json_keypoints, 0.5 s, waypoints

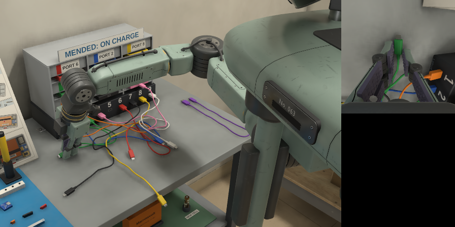R 613 429 22, 29 16 -94, 84 42 33, 14. Base. Camera -392 491 737, 80 -29 -52, -33 -94 2
{"arm": {"points": [578.2, 409.6, 135.5, 599.1, 421.4, 16.7, 627.9, 435.7, 28.2]}, "base": [0.0, 0.0, 0.000]}

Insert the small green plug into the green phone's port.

{"arm": {"points": [626.6, 407.2, 139.1, 605.1, 420.7, 20.6, 635.6, 435.8, 21.7]}}
